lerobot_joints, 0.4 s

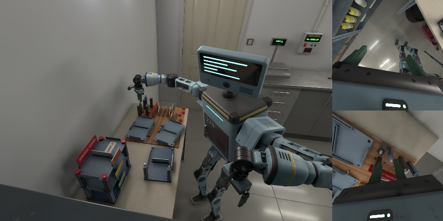R joints 96 72 -85 46 -90 88 -36, 413 -722 173, 0 1 -100, 16 -99 -1, 32. L joints 24 109 3 131 114 -88 40, 286 391 317, 0 0 -100, 0 -100 0, 110. Torso joints 495. Base. Camera 694 672 1032, -30 -76 -58, -93 37 0
{"right_j1.pos": 96.5, "right_j2.pos": 72.5, "right_j3.pos": -85.3, "right_j4.pos": 46.1, "right_j5.pos": -90.0, "right_j6.pos": 87.8, "right_j7.pos": -35.8, "right_grip.pos": 29, "left_j1.pos": 24.2, "left_j2.pos": 109.3, "left_j3.pos": 3.0, "left_j4.pos": 131.2, "left_j5.pos": 113.7, "left_j6.pos": -88.2, "left_j7.pos": 39.6, "left_grip.pos": 100, "t1.pos": 495.1, "forward.pos": 0.0, "left.pos": 0.0, "turn_left.pos": 0.0}

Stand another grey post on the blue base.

{"right_j1.pos": 95.8, "right_j2.pos": 71.1, "right_j3.pos": -85.3, "right_j4.pos": 42.2, "right_j5.pos": -90.1, "right_j6.pos": 87.1, "right_j7.pos": -38.8, "right_grip.pos": 29, "left_j1.pos": 24.2, "left_j2.pos": 109.3, "left_j3.pos": 3.0, "left_j4.pos": 131.2, "left_j5.pos": 113.7, "left_j6.pos": -88.2, "left_j7.pos": 39.6, "left_grip.pos": 100, "t1.pos": 495.1, "forward.pos": 0.0, "left.pos": 0.0, "turn_left.pos": 0.0}
